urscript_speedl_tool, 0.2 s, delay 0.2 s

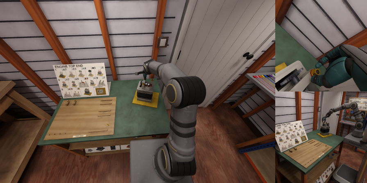R 56 518 587, 0 100 2, -3 -2 100, 9, tips 11 25 105, 17 54 106, 5 38 58. Base. Camera 746, 0 76 65, 100 0 0

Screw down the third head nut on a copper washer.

speedl(in_tool([0.000, 0.000, 0.000, 0.00, 0.00, 0.00]), a=5)
rq_move(255)
set_thumb([0.035, 0.035, -0.009])
set_index([-0.025, -0.036, -0.014])
set_middle([0.000, 0.000, 0.000])
set_base([0.000, 0.000, 0.00])
